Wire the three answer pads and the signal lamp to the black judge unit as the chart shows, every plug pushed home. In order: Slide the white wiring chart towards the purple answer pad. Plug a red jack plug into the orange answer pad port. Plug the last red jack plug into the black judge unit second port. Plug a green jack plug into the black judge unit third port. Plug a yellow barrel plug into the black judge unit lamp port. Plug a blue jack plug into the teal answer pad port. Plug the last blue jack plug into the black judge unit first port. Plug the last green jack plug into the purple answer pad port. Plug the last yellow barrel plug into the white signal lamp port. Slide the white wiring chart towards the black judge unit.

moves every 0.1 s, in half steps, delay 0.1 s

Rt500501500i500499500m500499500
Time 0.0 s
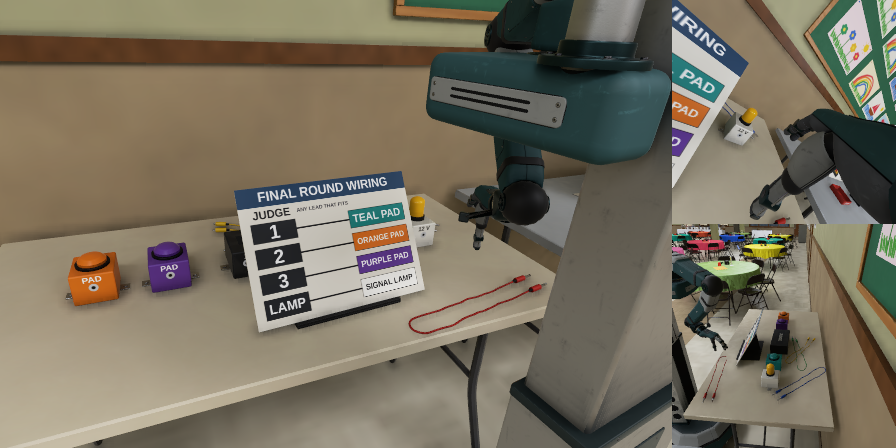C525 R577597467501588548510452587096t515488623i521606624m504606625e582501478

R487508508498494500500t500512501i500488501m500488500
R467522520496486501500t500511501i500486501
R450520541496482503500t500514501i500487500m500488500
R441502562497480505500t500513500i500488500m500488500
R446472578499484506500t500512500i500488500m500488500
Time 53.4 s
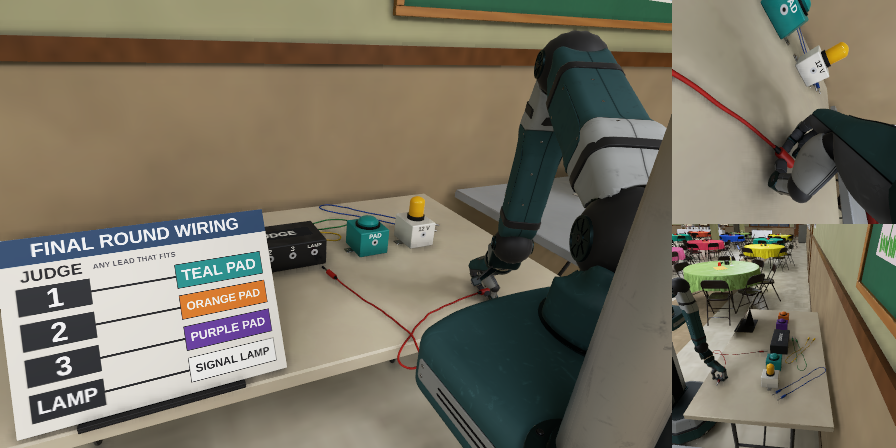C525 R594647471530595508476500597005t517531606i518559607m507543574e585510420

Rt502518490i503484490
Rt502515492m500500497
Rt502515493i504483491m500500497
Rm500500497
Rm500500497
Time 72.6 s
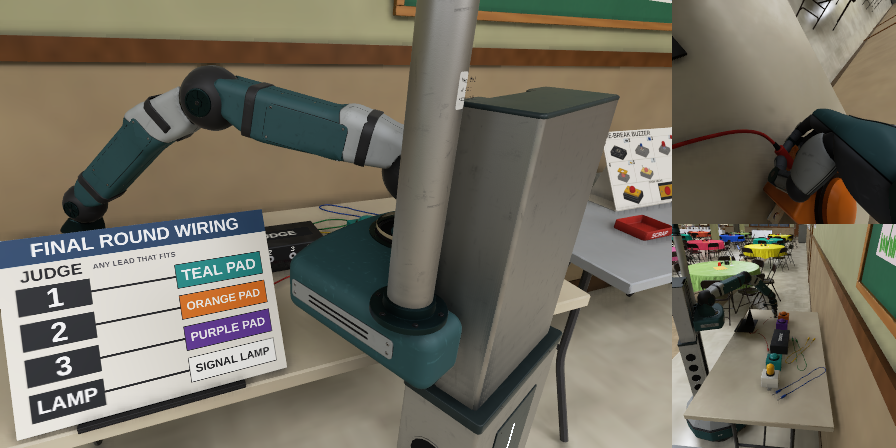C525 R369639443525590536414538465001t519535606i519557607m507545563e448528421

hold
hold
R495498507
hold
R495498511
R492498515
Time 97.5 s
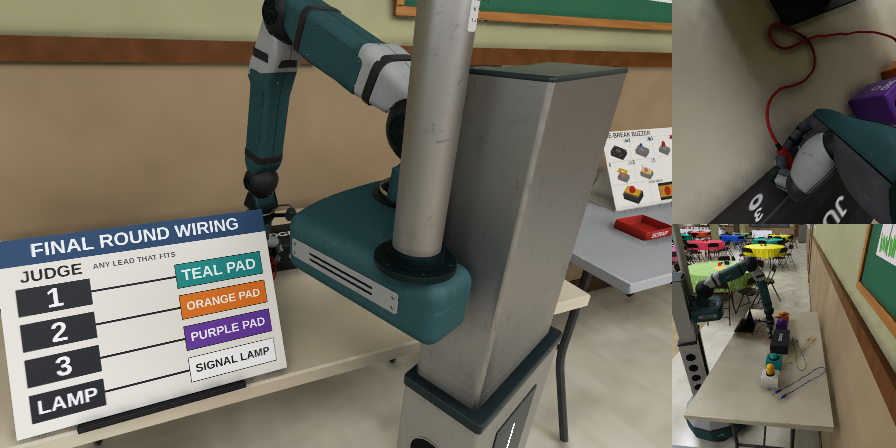C525 R462639483544580541432559457000t520536605i518558607m506545562e476495458

hold
R495500508500500500500t499510495i502489494
R498500502t500501500i500499500
R500500500t500498500i500502500
R500500498500500500500t500496501i500503500
R499490494500498500500t499494501i499505500m500499502
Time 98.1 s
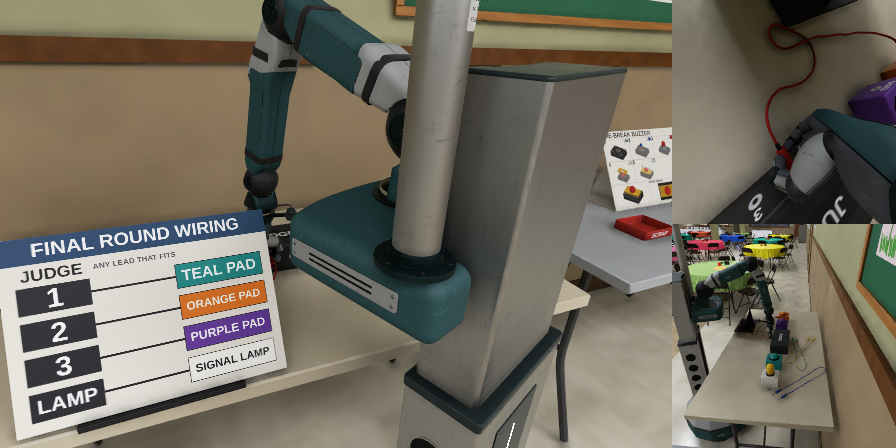C525 R462638483543580541432559457003t520534606i518560607m506545562e476495458

R497478488500496500500t498493501i499505500m500499507
R498464482500496500500t498497500m500498507
R502456478500496500500m500499507
R505454476m500500505
R506458481t499500500m500501504
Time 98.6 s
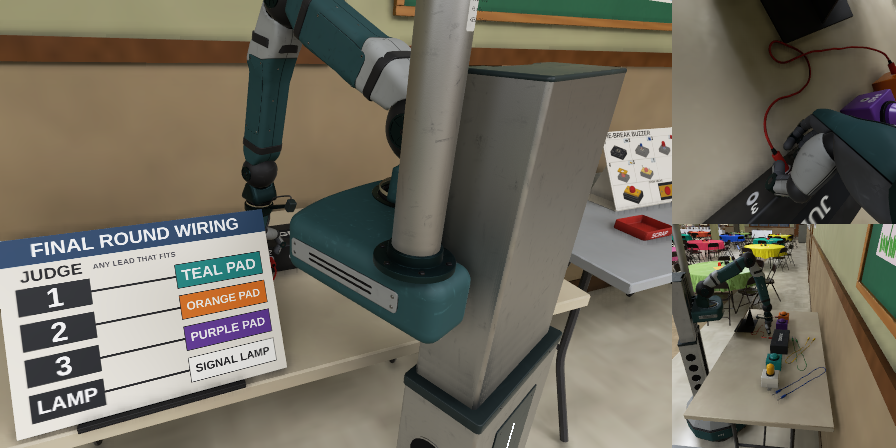C525 R461631480542580543433559455011t518529607i517566607m506543571e477489454

R505474489
hold
hold
R500500500
R500496502
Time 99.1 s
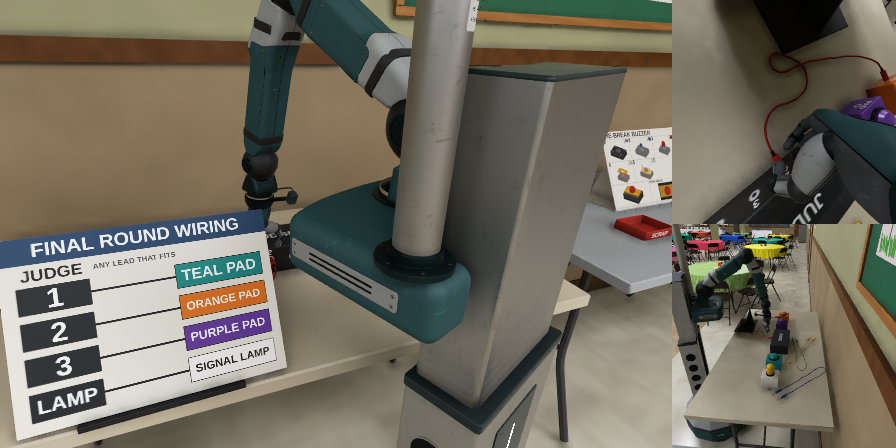C525 R462626477542580543433559454011t518529607i517566607m506544574e478483451

R492480513500514502500
R485462528501532506500
R475450547503548510500
R469448563503558512500
R463458578501564512500
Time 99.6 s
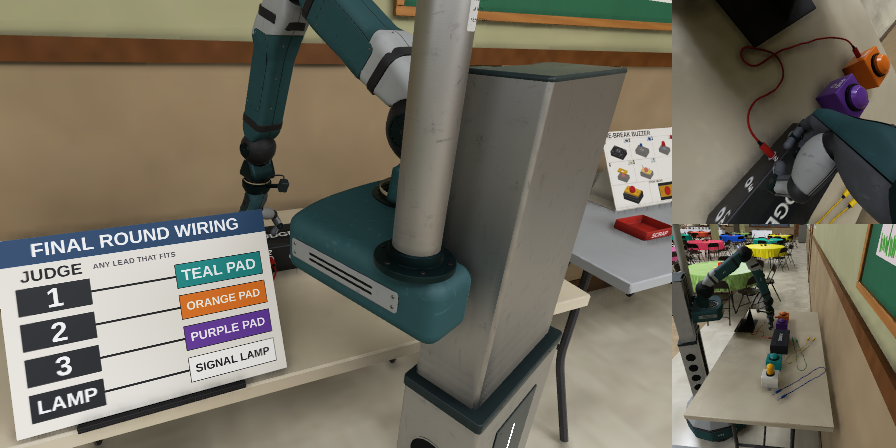C525 R459618484547582532421556474011t517529607i517566607m506544574e481480450

R460472588500564514500
R457484598502564516500
R454492602504562517500
R452500603502560518500
R452504605504560521500
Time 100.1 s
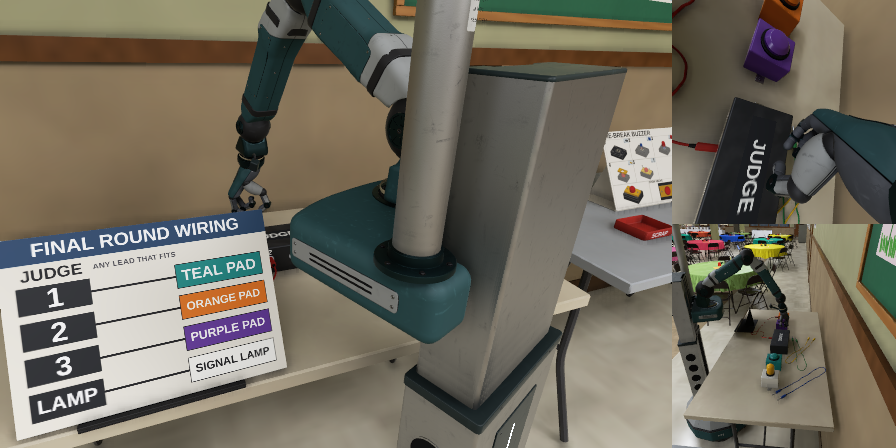C525 R448613507547588505413545523011t517529607i517566607m506544574e484484456

R455514598505558523500
R462524588505558525500
R470540571509556529500
R478556552510554533500
R489568525512548536500
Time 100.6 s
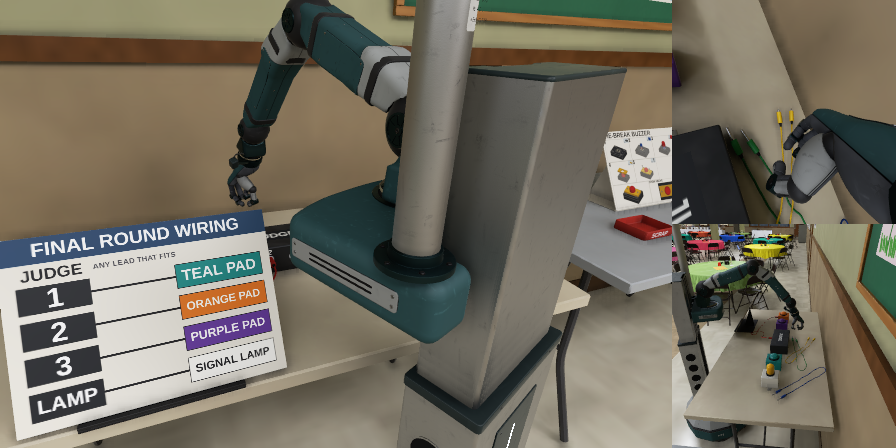C525 R437619529525596489430525566011t517529607i517566607m506544574e483498466

R495574506514540536500
R503572492515530532500
R506562487511522525500
R505540489506514517500
hold
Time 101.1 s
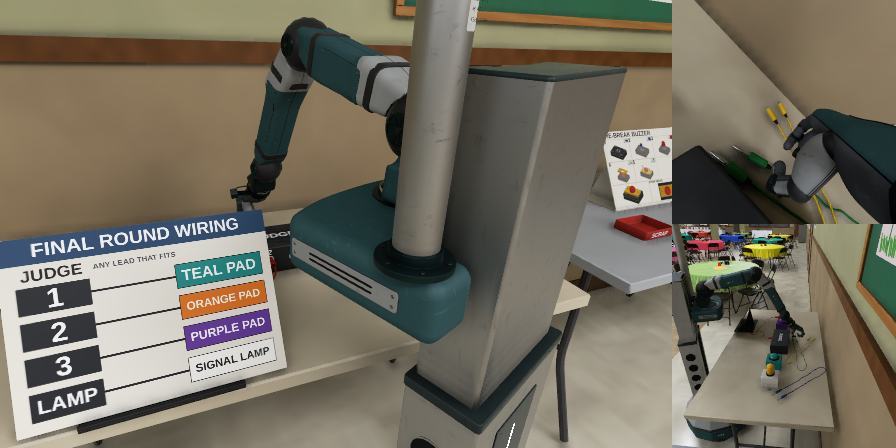C525 R435636530496600495449502586011t517529607i517566607m506544574e482509469

R500502498502500502500
hold
hold
R492518497500498500500
R487534494
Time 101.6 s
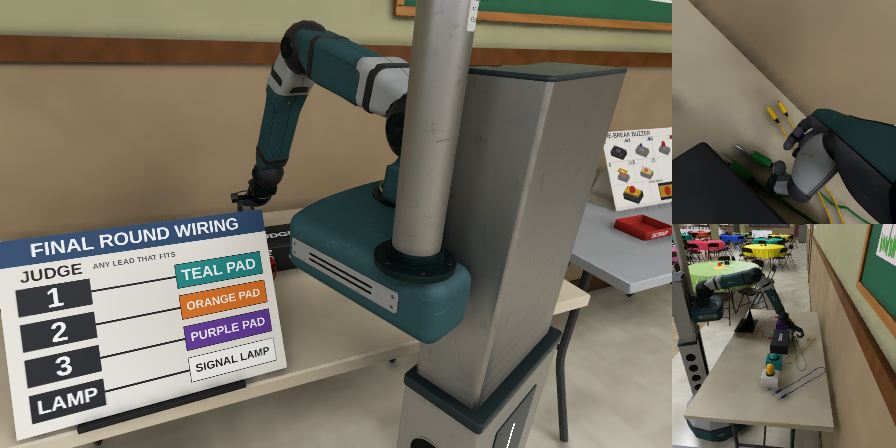C525 R435637529494600497450500587011t517529607i517566607m506544574e482510470

R487544492500498500500
R489542495500498500500
R494534497
R498526498
R500516498
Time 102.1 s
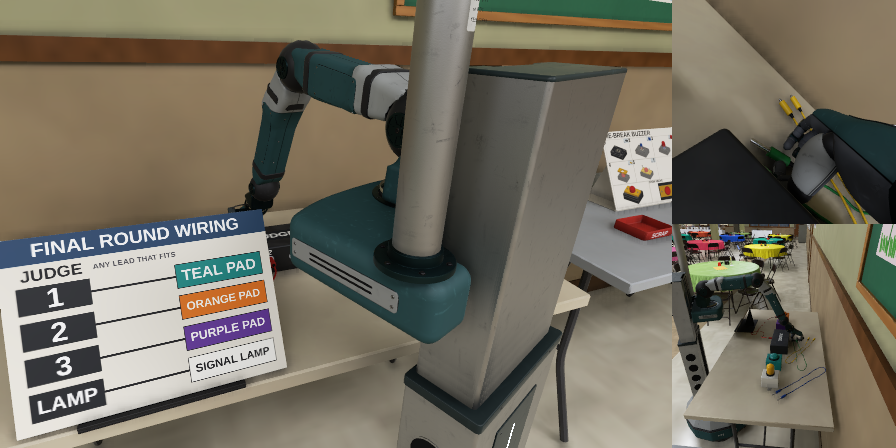C525 R432647528495600496449501586011t517529606i517566607m506544574e480519470

hold
Rt502498501
hold
Rt502504501i500496500
Rt502504501
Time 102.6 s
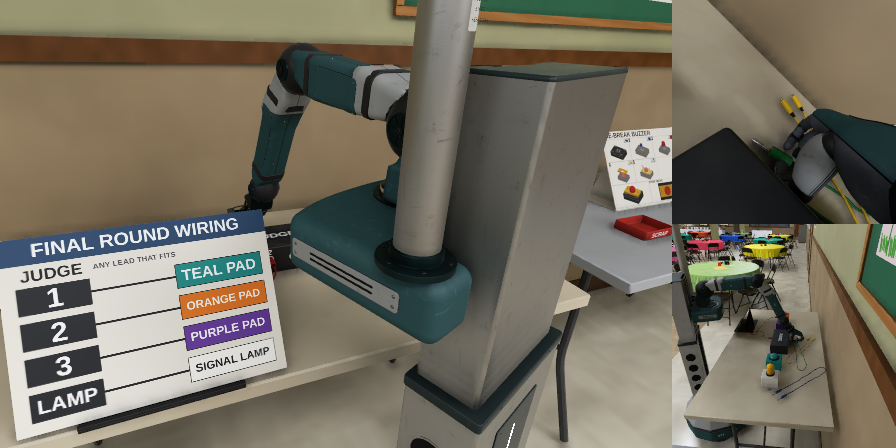C525 R432647528495600496449501586010t516529605i517566607m506544574e480520470

Ri500496501
Ri500496501
Rt502502500i500495500
Ri501494500
R504508500t502498500i500499499
